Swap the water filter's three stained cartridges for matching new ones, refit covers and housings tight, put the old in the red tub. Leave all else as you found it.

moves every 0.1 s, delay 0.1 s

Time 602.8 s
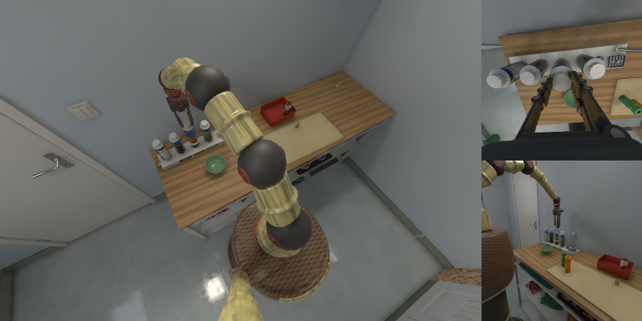C562 R422690414500600500590500543039e480574339

R502446500
R501451499
R502461495
R503472489
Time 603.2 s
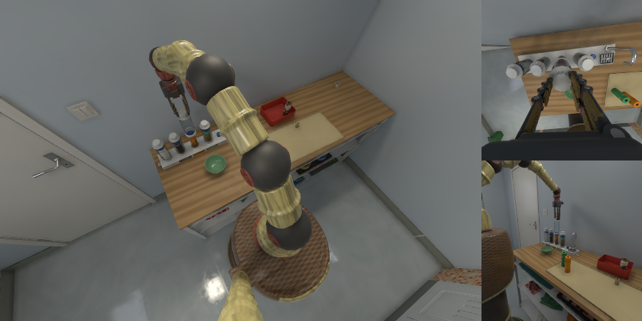C562 R422670414500600500591500542039e483565335

R505484479500499500500
R507494468500498500500
R509510459500497500500
R509523458500497500500
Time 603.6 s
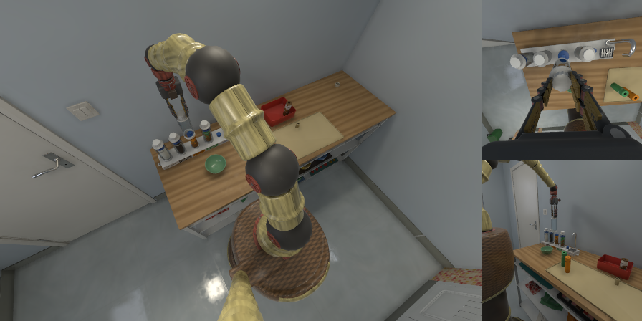C562 R424668401500600500589500545039e487557326

R507536464499497499500
R505544473499498500500
R504551480499498500500
R504552485
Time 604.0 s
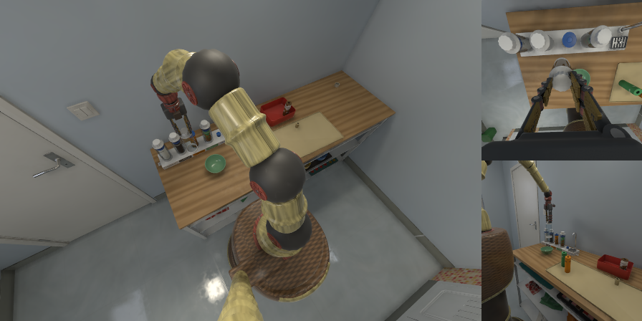C562 R426687389501600500588500548039e484559325

R504551489
R504549491
R503543494
R502535496
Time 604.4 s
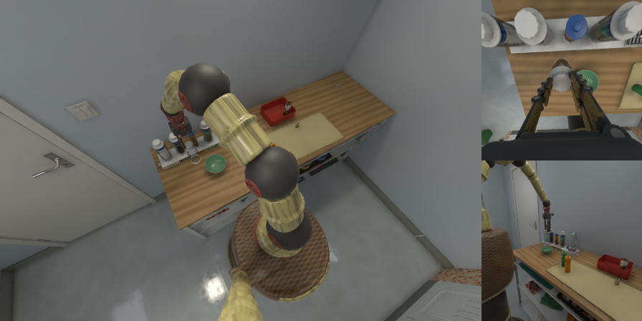C562 R427710385501600499587500549039e479569329

R502523498
R502513499501500501520
R502504500
R502500499500500500500
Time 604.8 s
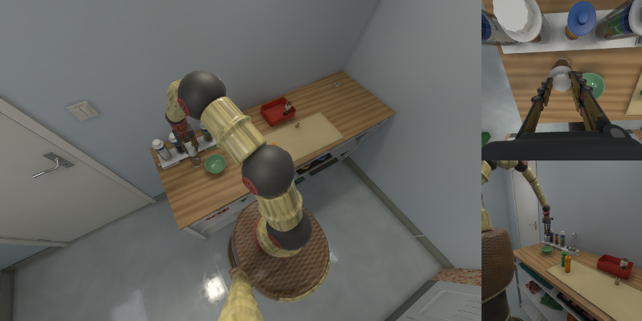C562 R427717385500600500587500549039e477573330

R501500500
hold
hold
hold
